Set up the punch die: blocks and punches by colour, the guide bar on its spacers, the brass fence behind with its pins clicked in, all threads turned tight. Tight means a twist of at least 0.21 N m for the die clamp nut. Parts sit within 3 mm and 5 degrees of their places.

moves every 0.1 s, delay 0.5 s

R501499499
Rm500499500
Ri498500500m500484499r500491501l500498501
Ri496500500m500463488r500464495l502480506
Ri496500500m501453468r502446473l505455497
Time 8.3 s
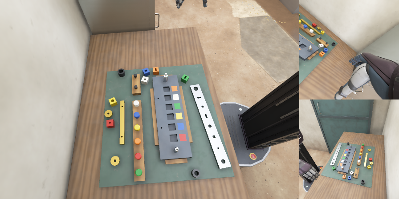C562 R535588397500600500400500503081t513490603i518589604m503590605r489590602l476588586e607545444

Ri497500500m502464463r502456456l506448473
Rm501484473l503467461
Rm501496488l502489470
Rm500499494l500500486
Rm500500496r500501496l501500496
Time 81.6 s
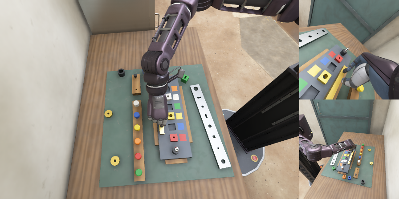C562 R504626299500600500508500400013t512522605i512557605m506537560r492534554l482533549e534564375

R501507499e500503499
R501508500i500501501
R501509500
R500511501
R500513501i500503501
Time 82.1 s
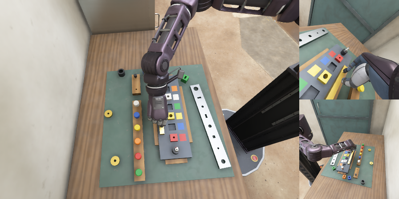C562 R504627299500600500508500400013t512522605i512557605m506537562r492534555l482533550e534564375

R500515501i500504502
R500513500i500504501
hold
Ri499505501
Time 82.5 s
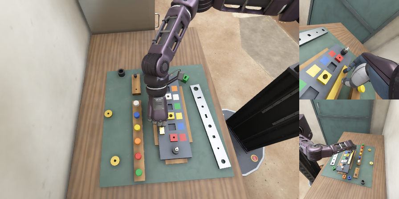C562 R504628298500600499507499400011t512522605i513555605m506536562r492534555l482533550e534565374

Ri499505501
Ri499506501
hold
R501505501
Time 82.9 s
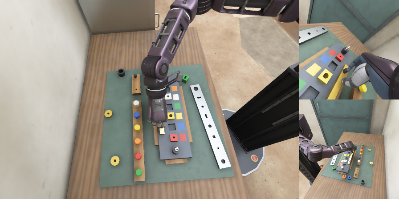C562 R504630298500600499507499400011t512522605i513555605m506536562r492534555l482533550e534566374

R502501501i499507502
R502498501
R502495499
R502495494
R502497490i500498499
R502502489i500496499
R502505491
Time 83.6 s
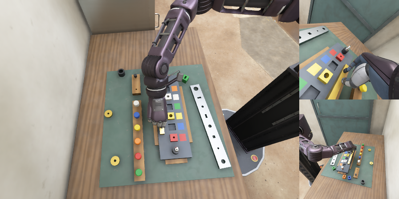C562 R504630298500600499507499400012t512522605i512557605m506536563r492534555l482533550e534566374

R502509494i500498500
R501511498
R502508500
R502503500
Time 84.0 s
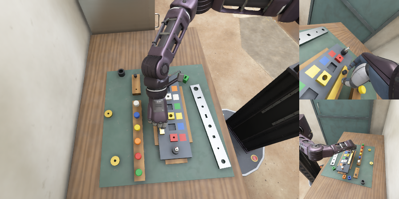C562 R504629297500600500508500400015t512522605i512561606m506536563r492534555l482533550e533565373

hold
Rt500506500i501492500
hold
Rt500506499i501492499
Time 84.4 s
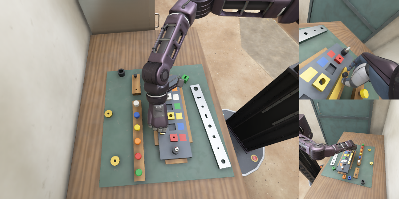C562 R504632294500600500507500400013t512522605i512558606m506536562r492534555l482533550e533567370

Rt500506499i501492499
R501500500t500505500i500497500
Rt501502499i501495498
Rt501504498i501494497m500500498r500500498l500500498
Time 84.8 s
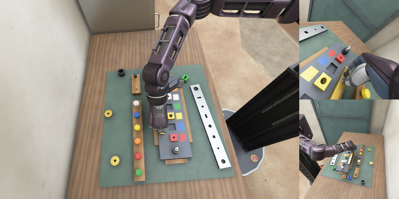C562 R504633294500600500507500400009t512524605i512555606m506536562r492534555l482533550e533567370

R501499500m500500497
R501497500r500500497l500500498
Rm500500497l500500498
hold
